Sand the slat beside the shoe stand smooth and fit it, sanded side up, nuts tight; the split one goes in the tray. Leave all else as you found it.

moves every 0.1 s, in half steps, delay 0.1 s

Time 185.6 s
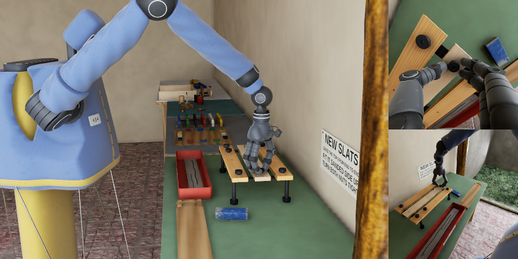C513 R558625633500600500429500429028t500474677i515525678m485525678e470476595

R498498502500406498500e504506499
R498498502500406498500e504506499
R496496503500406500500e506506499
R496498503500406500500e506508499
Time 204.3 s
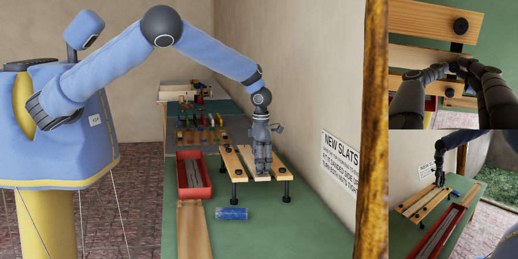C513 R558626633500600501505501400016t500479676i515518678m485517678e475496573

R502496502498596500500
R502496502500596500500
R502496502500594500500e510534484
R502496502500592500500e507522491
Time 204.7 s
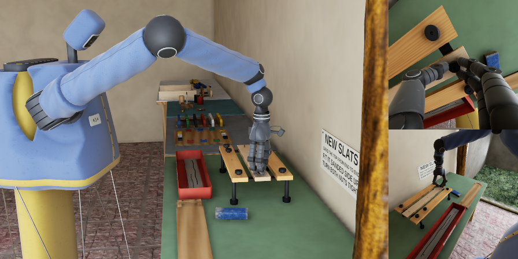C513 R558626633500600500441500420016t500479676i515518678m485518678e477503569

R500496500500590500500e505516495
R500496500500592500500
R500496500500594500500
R500496500500594500500e508530489
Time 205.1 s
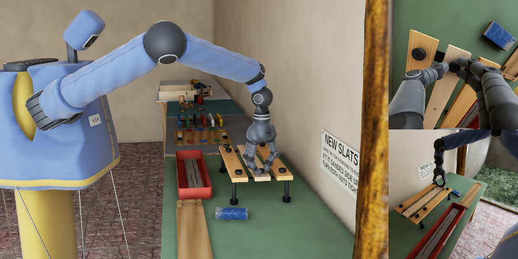C513 R559626633500600500404500473016t500479676i515518678m485518678e477507566

R500496500500594500500
R500496500500594500500
R500496500500594502500e507528491
R498496500500594502500e506516497
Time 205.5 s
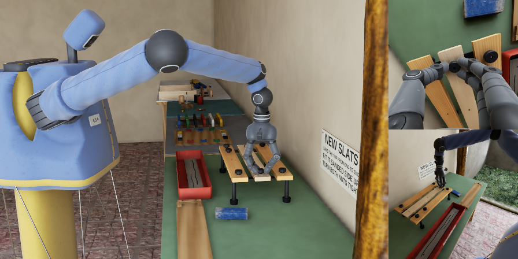C513 R559626633500600500408500539016t500480676i515518678m485518678e478513563

R498496500498592500500e501496504
R498496500498592500500e500500500
R498496500500592500500
R498496500500592500500e500498502
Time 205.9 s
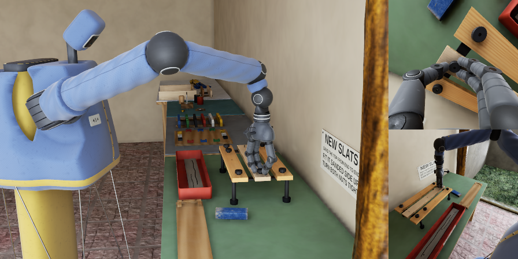C513 R558626632500600500452500588016t500480676i515519678m485518678e479514563

R498496502500592500500e499492504
R498494502498590500500
R498496502500588500500e502504500
R498496502500590500500e501492506
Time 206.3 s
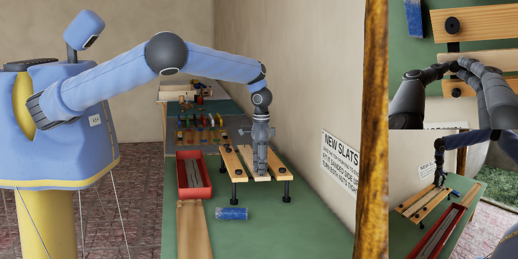C513 R558626632500600500516500599016t500480676i515519678m485518678e478514562

R496494503500592500500
R499496504500594500500e505518495
R499496504500592500500e504510499
R499494504498590500500e503500506
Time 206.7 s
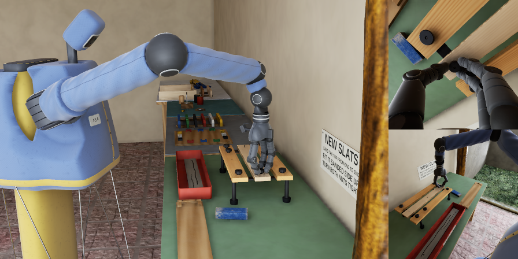C513 R558626632500600500573500569016t500480676i515519678m485517678e478515562

R499496504498590500500e502488512
R499496504500590500500t500508497i500493497m500495498e501496504
R499494504500592500500t500501500i500499500m500499500
R498496502500578500500t500499500i500502500m500501500e505518495
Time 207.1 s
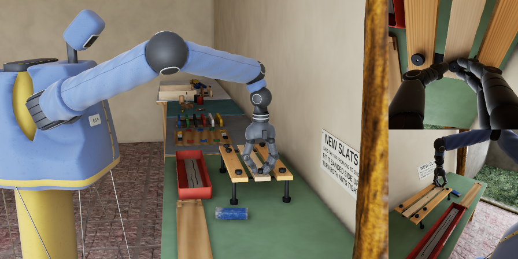C513 R557626633500600500599500511016t500479676i515518678m485517678e478514563

R498496502500542500500t500498500i500503500m500503500e503500504
Rt500497500i500504500m500504500
Rt500496500i500506500m500506500
R498498502500500500500
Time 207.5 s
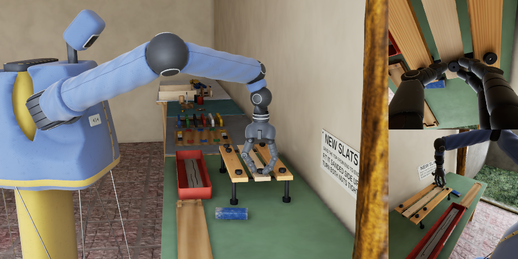C513 R558626633500600500597500476022t500476677i515521678m485520678e478514562

R498498502t500499500i500503500
hold
Ri500499500m500501500
R499496504500496500500e501494506
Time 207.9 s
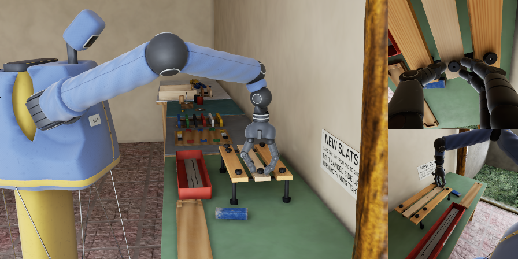C513 R558626633500600500597500476029t500474677i515526678m485524678e478514562

R501494504500466500500e498472516
R501490504500430500500
R501490504500410498500e497468519
R498496502500406498500e496474517
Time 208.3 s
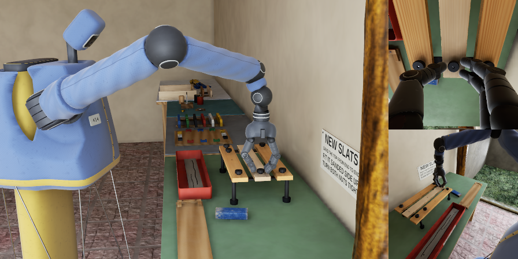C513 R558625633500600500600500508029t500474677i515525678m485525678e478509565

R500496500500406498500
R500498500500406500500e496478517
R500498502500406500500
R499496504500406498500e497474521
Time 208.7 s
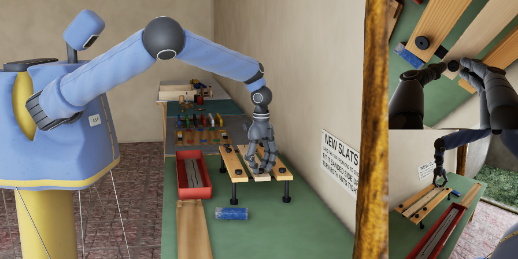C513 R558625633500600500572500569029t500474677i515525678m485525678e476503568

R498496502500406498500
R498496502500406500500e497474521
R498498502500406500500
R498496502500406498500e495472525
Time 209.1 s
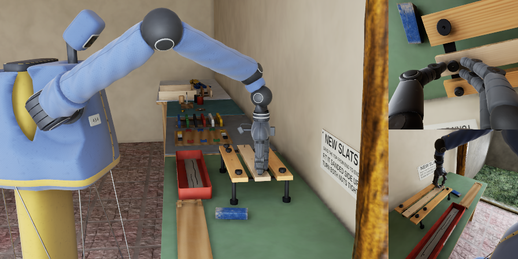C513 R558625633500600500513500599029t500474677i515525678m485525678e475497572

R498498502500406498500
R498498502500406500500e498474529
R498498502500406500500
R499496504500406500500e496474531
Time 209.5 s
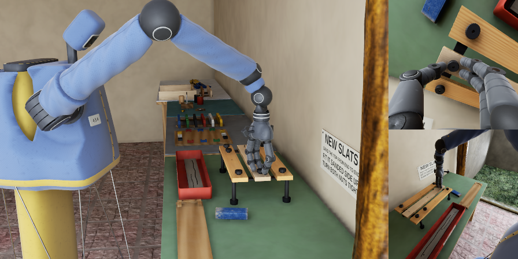C513 R558625633500600500448500586029t500474677i515525678m485525678e474491577

R499496504500406498500
R499498504500406498500e497474533
R498496502500406500500
R498498502500406500500e497474537
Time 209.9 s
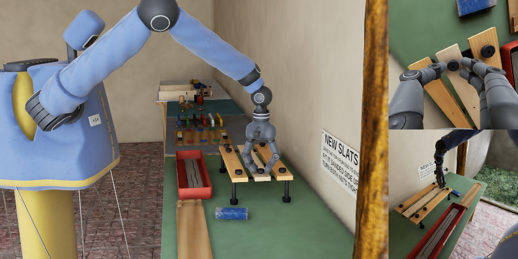C513 R558625633500600500406500534029t500474677i515525678m485525678e472484584

R498498502502408500500
R498496502502408500500
R498496502500406498500
R498496502500406498500
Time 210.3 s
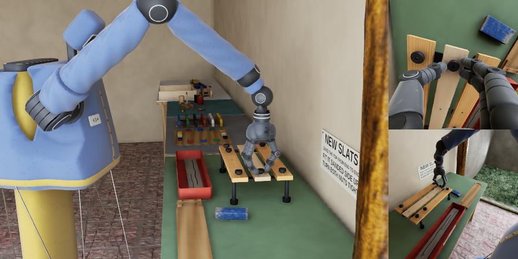C513 R558625633499600501405500468029t500474677i515525678m485525678e471479591

R496498503500406500500e502496516
R498498502500406500500e506506499
R498498502502406498500e505510495
R498498502500406498500e504506497
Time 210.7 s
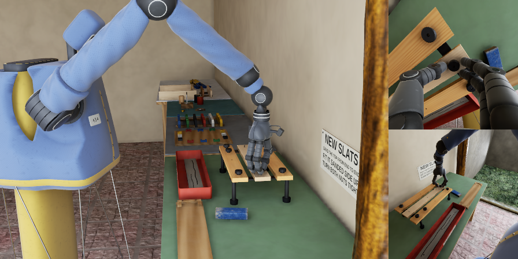C513 R558625633499600500446500416029t500474677i515525678m485525678e470476595

R496496503500406500500e506508499
R498496502500406500500e506506501
R498498502500406500500e506508501
R498500502500406500500t500504500i500496500m500497500e506508499
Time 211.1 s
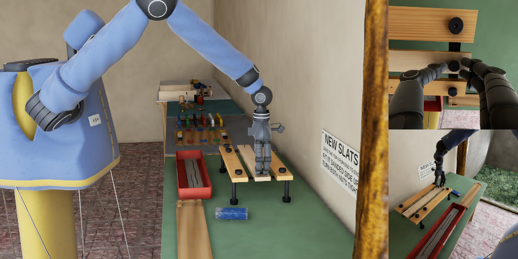C513 R558625633500600500511500401029t500474677i515525678m485525678e470476595

R496502503500406500500t500506500i500494500m500495500e508508499
R496502503500410500500m500495500e506506499
R496500503500440500500t500506500i500494500m500495500
R498498502500474500500t500500499i500499500m500495500
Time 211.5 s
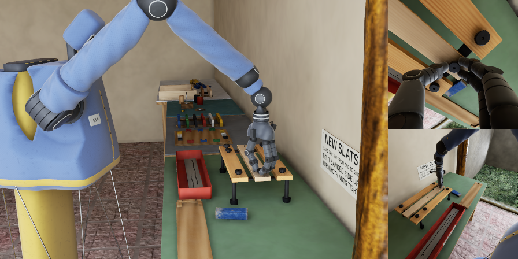C513 R558626633500600500569500427020t500478677i515520679m485521678e470476595

Rt500504499i500497499m500498500
Rt500509496i500493497m500495498
Rt500515494i500489496m500491496
Rt500516494i500489496m500490496
Ri500489496m500490496
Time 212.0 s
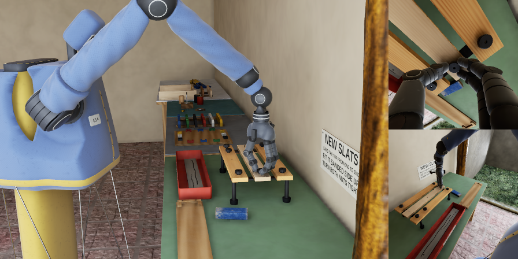C513 R558626633499600500572500431017t500479677i515518678m485519678e470476596

R498498502
hold
hold
R501498504500540500500t500517493i500488496m500488496e516548441
R501498504500578500500t500519492i500486495m500487495e527590393
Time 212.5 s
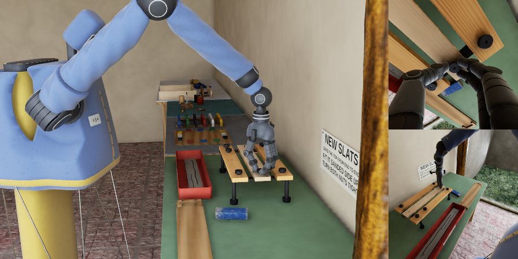C513 R558626633499600500572500431016t500480676i515518678m485519678e470476596

R502498502500596500500m500484494e531616380
R502496502500598500500e527596417
R502496502500598500500
R502496502498596500500
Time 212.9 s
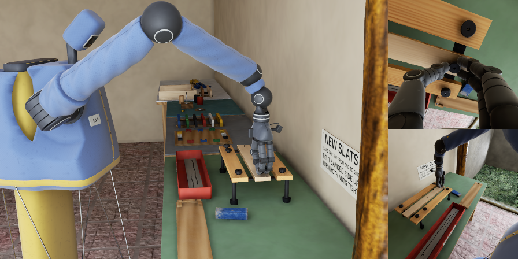C513 R558626634500600500520501402015t500480676i515517678m485519678e475494575

R502496502498596502500
R502496500500598500500
R502496500500596500500
R500496500500596500500e510534484
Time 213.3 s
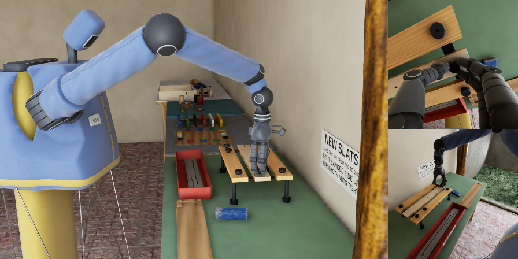C513 R559626633500600500452500412015t500481676i515517678m485519678e477502570

R500496500500594500500e505518493
R500496500500594500500
R500496498500594500500e507524491
R500496498500594502500
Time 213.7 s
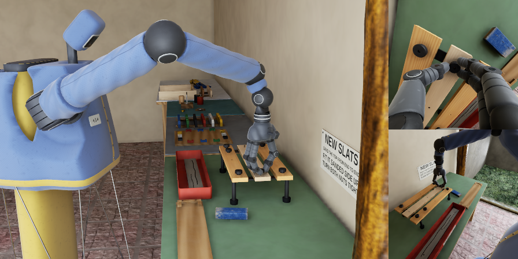C513 R559626633500600501408500462015t500481676i515517678m485519678e477507567

R500496498498596500500
R498496498498596500500
R498496500500596500500e506528487
R498496500500596500500
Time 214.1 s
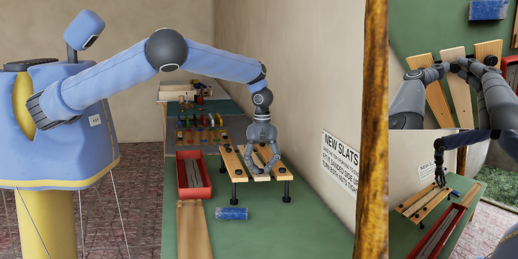C513 R559626632500600500404500529015t500481676i515517678m485520678e478512564

R498496500500586500500e501494504
R498496500500576500500e495464519
R498496502500570500500e496472517
R498496502500570500500
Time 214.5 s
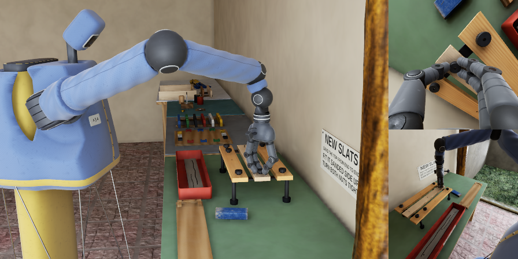C513 R558626632500600500439500579015t500482676i515518678m485520678e478511564

R498496502500570500500e502504500
R498496502500568500500e501488510
R498496502498568500500
R498496502500498500500
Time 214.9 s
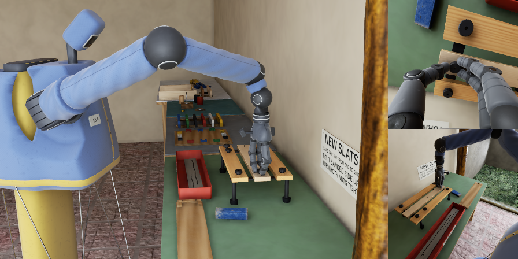C513 R558626632500600500484500599015t500482676i515518678m485520678e477509564

hold
hold
hold
hold
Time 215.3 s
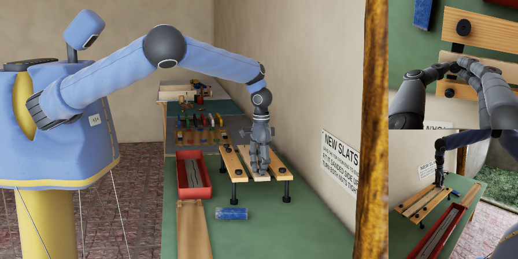C513 R558626632500600501484499599015t500482676i515518678m485520678e477509564

hold
R499498504500502500500t500523489i500481492m500478491
R499498504500522500500t500524488i500480491m500477490
R496496503500546500500t500525488
R496496503498558500500e501496506
R496496503498562500500e501490510
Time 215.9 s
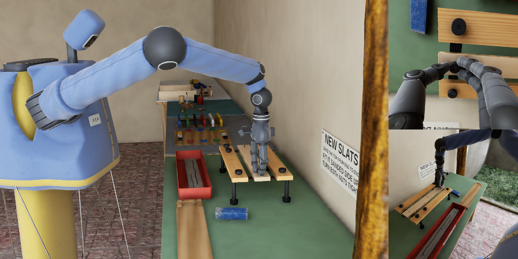C513 R558626632500600501499499600014t500482676i515517677m485520678e477511563

R497496505500562500500
R498496502500558500500
R498496502500538500500i500483493m500475489
hold
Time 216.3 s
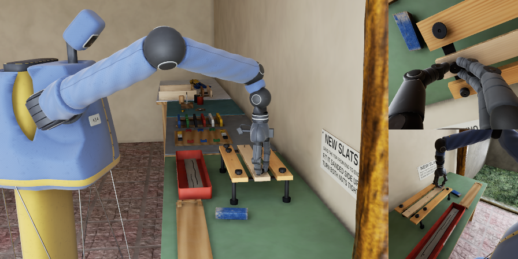C513 R557626632500600500540500591014t500482676i515516677m485521678e477511563

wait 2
Rt500513495i500491497m500487496
Rt500501500i500499500m500499500
Rt500498500i500501500m500501500
R500494502t500497500i500503500m500502500
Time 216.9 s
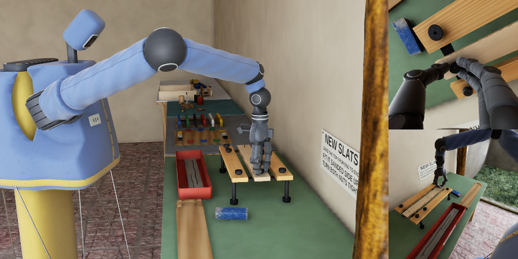C513 R557626632500600500546500589016t500481676i515516678m485522678e477511563

R500482502t500497499i500504499m500503499e499488506
R500466502500500500500t500494500i500508500m500505500e492464515
R495458511500488500500t500494500i500508500m500505500e488446528
R489460524500472500500m500502500e492452531
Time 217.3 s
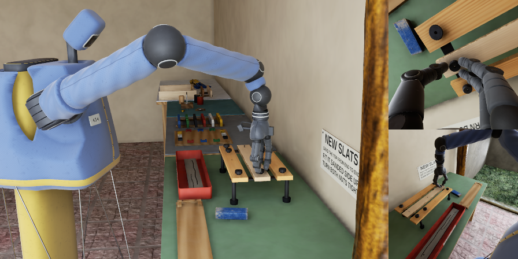C513 R557623632500600500547500589024t500477676i515521677m485525678e476507564

R484474543498446500500i500503500e501466536
R482490557498424500500m500499500e511482537
R479500568500412500500e515492536
R479498568500410500500
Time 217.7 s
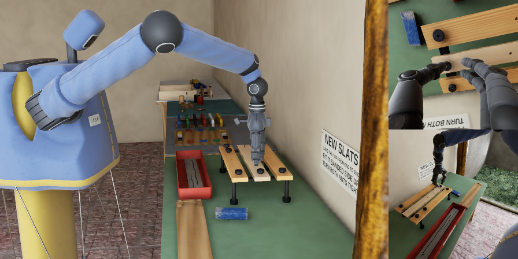C513 R555618640500600500513500599033t500472676i515527678m485527678e476499571

R477498566500412500500
R475496566500412500500
R477498568500412500500e507474548
R479498566502412500500e505472552
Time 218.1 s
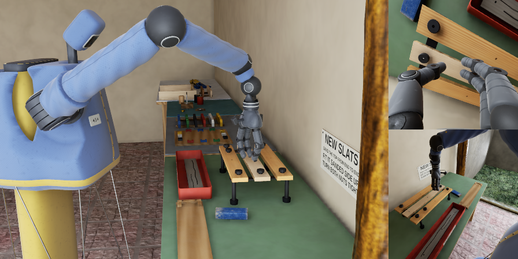C513 R551618653500600499451500587032t500472676i515527678m485527678e477495580

R477498568500410500500
R477496566500410500500
R477496568502410500500
R479498566502412500500e502476554
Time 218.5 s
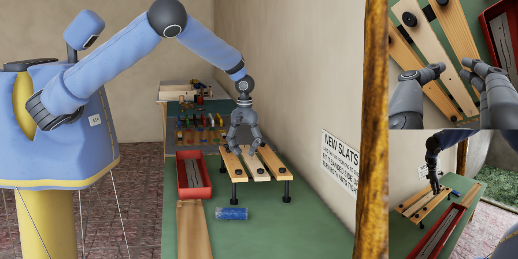C513 R546618667500600499408500540032t500472676i515527678m485527678e478488591

R477498566500412500500e501472561
R477498566500412500500e499474563
R477498566502412500500e498476559
R479498568502410500500
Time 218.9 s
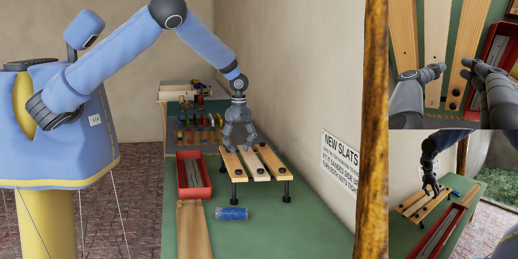C513 R542618680500600499403500478032t500472676i515527678m485527678e478482604

R479496566502410500500
R479498566500412500500
R477498566500412500500e490478568
R479498566502414500500e488478568
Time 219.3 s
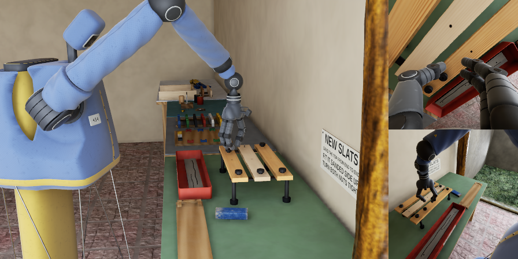C513 R538618694500600500436500423032t500472676i515527678m485527678e476476617

R482500555502426500500
R486500540502444500500
R491502521500470500500
hold
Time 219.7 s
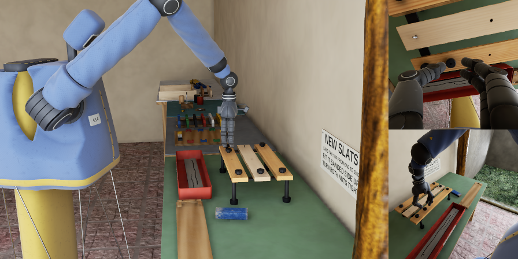C513 R535618705500600500484500401032t500472676i515527678m485527678e474472630

hold
hold
R499506504502500500500
R499516508
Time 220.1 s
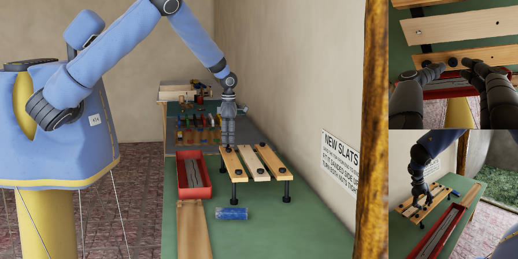C513 R534619706500600500488500401032t500472676i515527678m485527678e473472631

R499522506
R499522504t500503500i500496500m500495500
R498520502t500504500
R498516502i500496500m500495500
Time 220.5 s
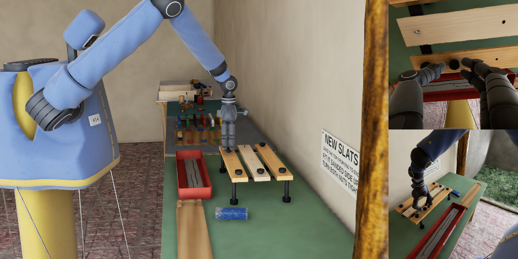C513 R534623706500600501488501401031t500473676i515526678m485526678e476475631

R498510502t500504500i500496500m500494499
Rt500504500i500496500m500495500
Rt500504500i500496500m500495500
Rt500499500i500496500m500501500
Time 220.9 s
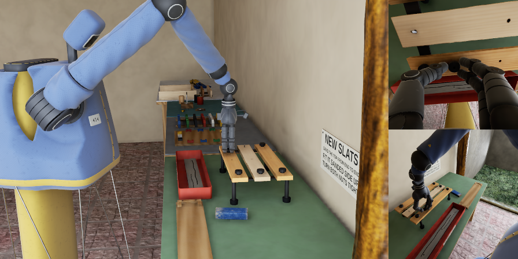C513 R534626706500600501488501401021t500477676i515521678m485520678e477476631

Rt500502499i500499499m500498499
Rt500508497i500495498m500494497
R498496502t500512496i500494497m500491497
R498480502t500510497
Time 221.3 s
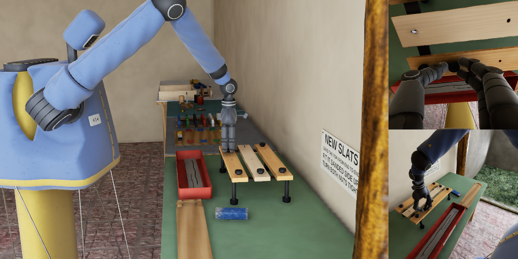C513 R534626706500600501488501401019t500478676i515520678m485519678e477476631

R503466506498496498500i500493498
R515468518498472498500
R527480533500444500500t500509497e506506531
R536492541500426500500t500510496m500491497e526530525
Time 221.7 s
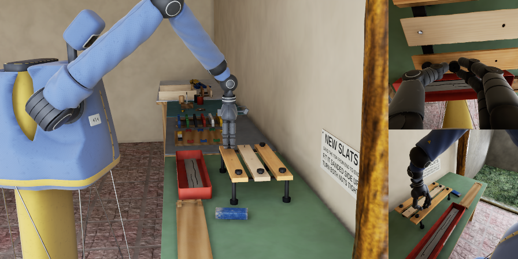C513 R536621708501600500496500400017t500479676i515519677m485518678e475473634

R540498543500420500500t500512496i500492497m500490497e528536528
R541500545500418500500t500513495i500490497m500489496e525536535
R541498545500418498500e527540533
R539498545502420498500e518530544
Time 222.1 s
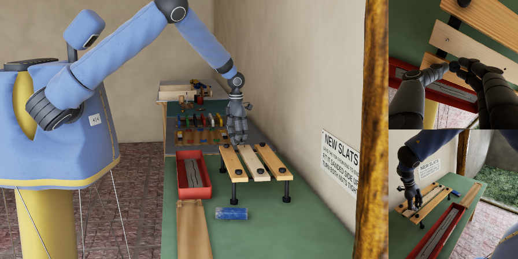C513 R544620716500600500549500413017t500480676i515519677m485518678e479479640

R536498543502424500500e504514558
R527502535500442500500
R517508522500462498500
R507508509502482498500
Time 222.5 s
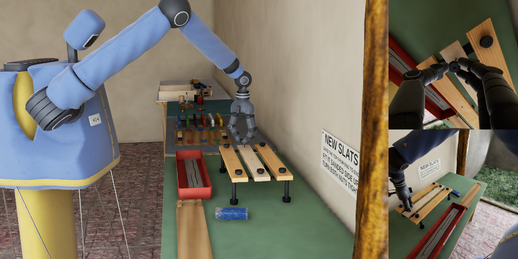C513 R552621724499600500586501449017t500480676i515519678m485518678e480482650

hold
hold
hold
hold
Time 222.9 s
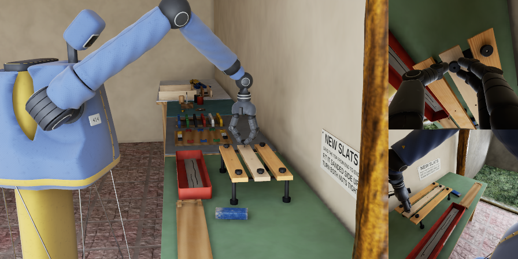C513 R553622725500600501590500456017t500480676i515519678m485518678e480483652

hold
R500498500
R500498498
R500500498
R498504500
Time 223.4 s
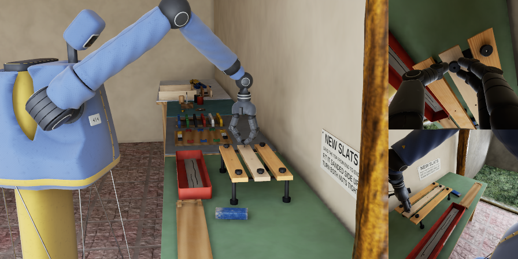C513 R553622725500600501590500455017t500480676i515519678m485518678e481483652

R498508500
R498510500
R498510500
R498508500
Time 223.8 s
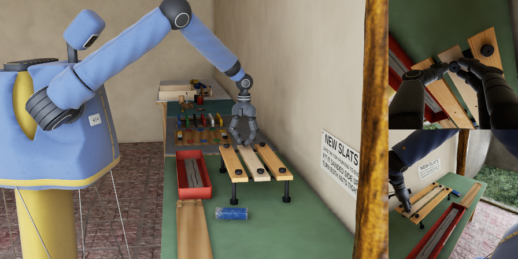C513 R553624725500600501590500455017t500480676i515519678m485518678e481484652

hold
hold
hold
hold
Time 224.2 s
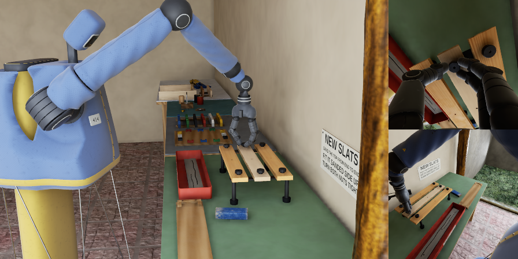C513 R553625725500600501590500456017t500479676i515519678m485518677e482484652

hold
hold
R500496498
hold
hold
R498498500
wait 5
R500498498500536500500e520524481
R500498500500574500500e538550458
R500498500500594500500
